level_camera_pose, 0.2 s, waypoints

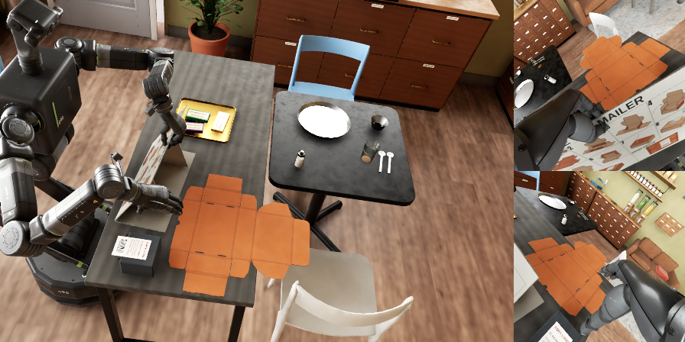R -158 1099 804, 9 99 11, 97 -11 22, 96, tips 15 -12 123, 21 106 124, 4 106 125, -13 107 122, -28 104 102. L -174 1137 1116, -28 96 -9, -95 -26 18, 0, tips 15 -37 124, 21 -50 126, 3 -50 125, -13 -50 122, -28 -53 109. Base. Camera 1385, 10 74 67, 99 -13 0
R460775451509599511597489522096t500500500i500500500m500500500r500500500l500500500 L457784529472596491405474518000t500500500i500500500m500500500r500500500l500500500 B500500500

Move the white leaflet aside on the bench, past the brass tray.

L456784529473596491405475518000t502478492i499512494m501505498r501505498
